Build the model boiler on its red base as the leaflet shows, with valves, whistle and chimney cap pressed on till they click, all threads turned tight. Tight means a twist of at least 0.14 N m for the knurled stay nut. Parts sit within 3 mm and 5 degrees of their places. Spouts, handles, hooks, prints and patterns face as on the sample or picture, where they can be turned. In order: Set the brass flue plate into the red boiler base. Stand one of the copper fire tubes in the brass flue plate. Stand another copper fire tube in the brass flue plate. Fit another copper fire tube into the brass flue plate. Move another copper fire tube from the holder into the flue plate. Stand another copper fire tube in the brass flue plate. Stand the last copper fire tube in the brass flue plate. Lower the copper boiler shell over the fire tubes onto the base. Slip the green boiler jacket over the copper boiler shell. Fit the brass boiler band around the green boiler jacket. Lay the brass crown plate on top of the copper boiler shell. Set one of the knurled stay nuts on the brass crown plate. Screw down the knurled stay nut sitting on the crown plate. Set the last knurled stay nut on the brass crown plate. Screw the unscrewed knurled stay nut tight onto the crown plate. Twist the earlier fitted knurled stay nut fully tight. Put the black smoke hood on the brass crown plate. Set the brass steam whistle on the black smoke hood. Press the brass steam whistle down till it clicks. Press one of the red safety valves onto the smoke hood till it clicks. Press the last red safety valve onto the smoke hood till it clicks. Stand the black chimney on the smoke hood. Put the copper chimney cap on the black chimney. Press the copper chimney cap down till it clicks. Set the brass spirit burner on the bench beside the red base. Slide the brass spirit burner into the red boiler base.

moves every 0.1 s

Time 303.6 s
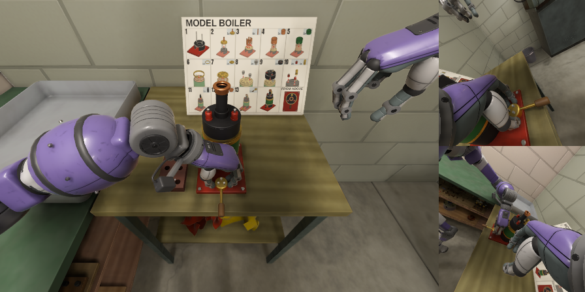C548 R554545311500600500403500526031t515524625i524570626m506570625r490540566e618521251 L498597309502600503403502475028t514477624i524434625m506433625r490457556e405566280 E500548

Lt500502500i500497500m500497500
Lt500504500i500494500m500495500r500501504
Lt501502500m500495500r500501505
Lr500501505
Lr500501505
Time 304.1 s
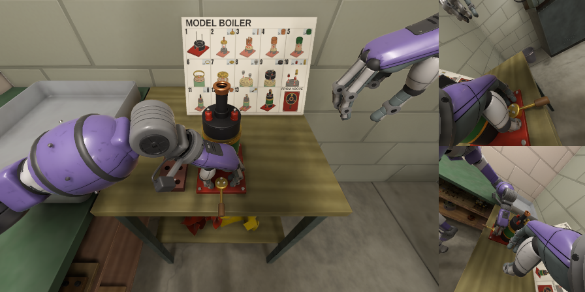C548 R554545311500600500403500526031t515524625i524570626m506570625r490540566e618521251 L498597309502600503403502475037t515480624i524427625m506427625r490458561e405566280 E500548

Li499499500r500501505
hold
hold
L500492500
L500485498
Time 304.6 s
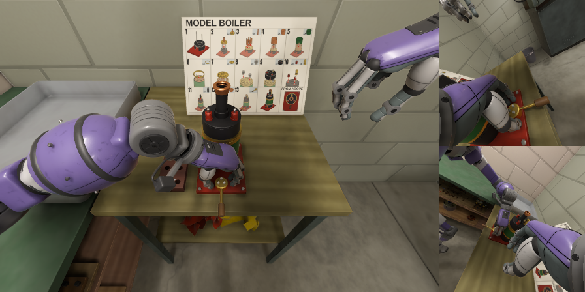C548 R554545311500600500403500526031t515524625i524570626m506570625r490540566e618522251 L498596309501600503403502475038t515480624i523427625m506427625r490459566e405566280 E500548

L500483490500503500500
L499487481499508501500t500497500i500503500m500503500
L498491470499513501500t500495500i500505500m500505500
L498493463499516501500t500495500i500505500
L498497460498518500500t500495500i500505500m500505500
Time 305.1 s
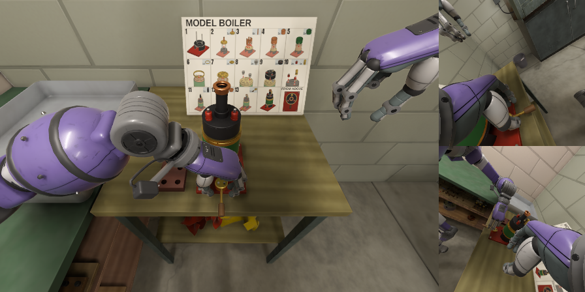C548 R554545311500600500403500526031t515524625i524570626m506570625r490540566e618522251 L497590298501600503401501490029t515475624i523431625m506431625r490459566e404563280 E500548

L498501460498518500500t500496500i500505500m500505500
L499509469498516501500t500496500i500505500m500505500
L499516480499513501500t500496500i500505500m500505500
L500518490499509501500t500496500i500505500m500505500
L500515496499505500500t500496500i500506500m500505500
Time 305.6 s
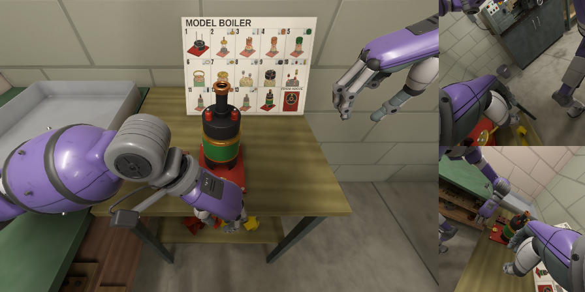C548 R554545311500600500403500526031t515524625i524570626m506570625r490540566e618522251 L497594284500600500401500516015t515469624i523439626m506439625r490459566e403566278 E500548

L500508500500502500500t500495500i500506500m500505500
Lt500495500i500506500m500505500
L500500500t500495500i500506500m500505500
Lt500495500i500505500m500505500
L500500500t500495500m500504500
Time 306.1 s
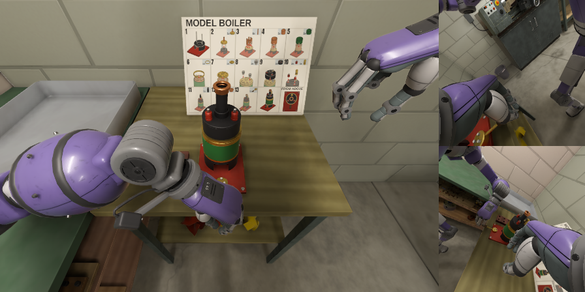C548 R554545311500600500403500526031t515524625i524570626m506570625r490540566e618521251 L497596284500600500402500517000t515462625i524448626m506447626r490459566e403567278 E500548

L500500503t500495500i500502499
L500500506t500495499i499503499m500503499
L500500510501500500500t501490497i499505498m500505498r500500498
L500500513502500500500t501492497r500500497
L501500515503500499500t500498499i500502499m500502499r500500497
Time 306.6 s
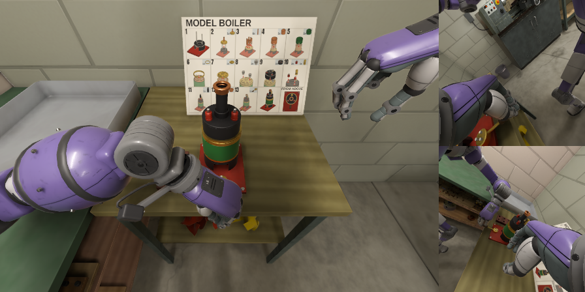C548 R554545311500600500403500526031t515524625i524570626m506570625r490540566e618521251 L497597287500600502402500517000t515458624i524450626m506450625r490459564e404566278 E500548

L501500515503500499500t500498499m500501499r500500497e500495503
L500500516503500499500i499502499
L499500515503500500500t500496498m500502499
L500500515504500500500r500499500
L500500515504500499500t500496499r500499500
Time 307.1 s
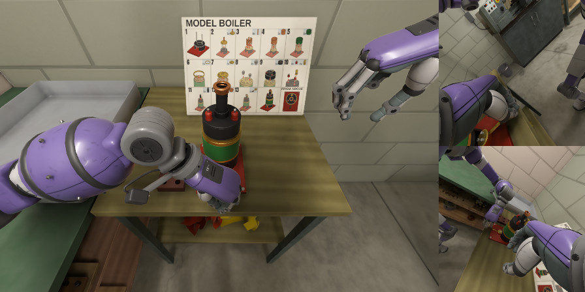C548 R554545311500600500403500526031t515524625i524570626m506570625r490540566e618522251 L497597295501600507402500518000t515458624i524450625m506450625r490459561e404565280 E500548

L499500516503500499500
L499501515503500500500
L500501515503500500500
L500501514503500499500
L499500509
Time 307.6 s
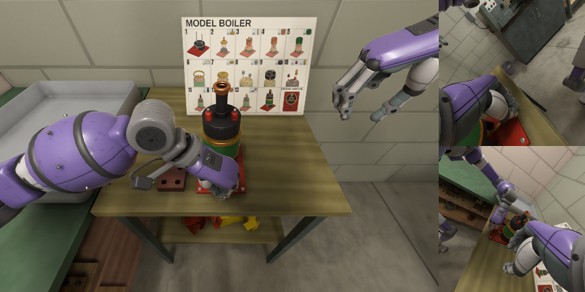C548 R554545311500600500403500526031t515524625i524570626m506570625r490540566e618522251 L497597303503599512402500518000t515458624i524450625m506450625r490459561e405564280 E500548

L500500503501500500500
hold
hold
L500500500
L499500502
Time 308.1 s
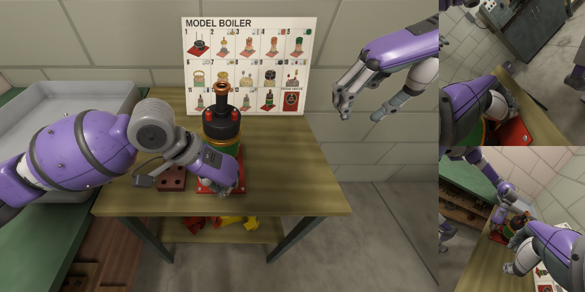C548 R554545311500600500403500526031t515524625i524570626m506570625r490540566e618522251 L497597304503599513402500518000t515458624i524450625m506450625r490459561e405564280 E500548

L499500504501500500500
L500500505
L500500504501500500500
L500500504501500500500
L500500505
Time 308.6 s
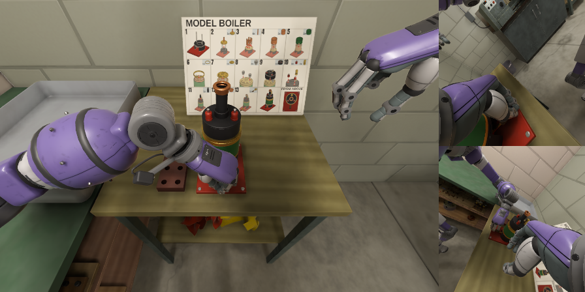C548 R554545311500600500403500526031t515524625i524570626m506570625r490540566e618522251 L497597306502599515402500518000t515458624i524450625m506450625r490459561e405564281 E500548

L500500505501500499500
L500500504
L500500503
hold
L500500500
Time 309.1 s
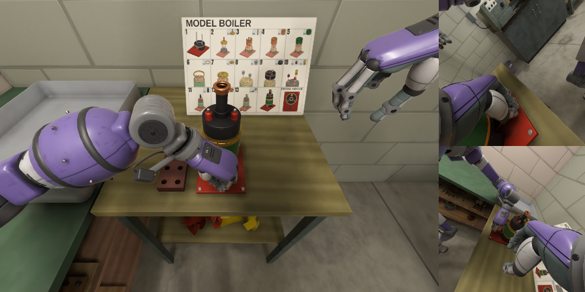C548 R554545311500600500403500526031t515524625i524570626m506570625r490540566e618522251 L497597308503599515402501518000t515458624i524450625m507450625r490459561e405564281 E500548

hold
hold
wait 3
L500500493
L500499487
L498492489
